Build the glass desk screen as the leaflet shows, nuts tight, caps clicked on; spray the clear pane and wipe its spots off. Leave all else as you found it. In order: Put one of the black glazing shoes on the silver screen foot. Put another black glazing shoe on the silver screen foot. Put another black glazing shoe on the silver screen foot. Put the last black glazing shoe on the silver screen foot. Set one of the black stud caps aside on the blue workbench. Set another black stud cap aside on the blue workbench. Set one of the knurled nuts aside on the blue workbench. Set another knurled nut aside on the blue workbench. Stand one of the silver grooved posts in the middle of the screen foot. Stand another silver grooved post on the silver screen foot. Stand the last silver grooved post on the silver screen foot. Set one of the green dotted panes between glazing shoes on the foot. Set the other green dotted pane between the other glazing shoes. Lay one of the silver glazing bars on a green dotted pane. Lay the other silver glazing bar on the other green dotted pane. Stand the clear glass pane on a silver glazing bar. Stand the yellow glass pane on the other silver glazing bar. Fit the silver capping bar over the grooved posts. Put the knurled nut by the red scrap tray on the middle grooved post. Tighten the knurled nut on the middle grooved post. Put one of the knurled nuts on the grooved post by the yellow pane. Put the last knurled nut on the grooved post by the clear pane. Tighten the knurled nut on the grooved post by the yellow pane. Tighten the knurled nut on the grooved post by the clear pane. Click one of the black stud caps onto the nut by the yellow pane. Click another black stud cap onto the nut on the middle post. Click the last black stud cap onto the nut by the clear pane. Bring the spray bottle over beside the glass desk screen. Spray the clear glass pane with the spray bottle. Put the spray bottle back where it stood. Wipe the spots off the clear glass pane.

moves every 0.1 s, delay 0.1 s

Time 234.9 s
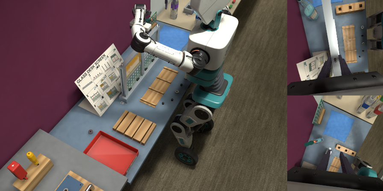C551 R544751661500600500597500475039e614709676 L493770582500600500587500451031e494702507

hold
hold
L500498500
L501494500
L501486499
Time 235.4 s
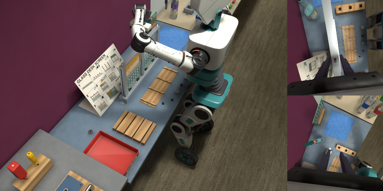C551 R544751661500600500597500475039e614709676 L493769582500600500587500451042e495702507

L500472499
L496463496
L487464488499500501500e507485494
L476475478498500502508
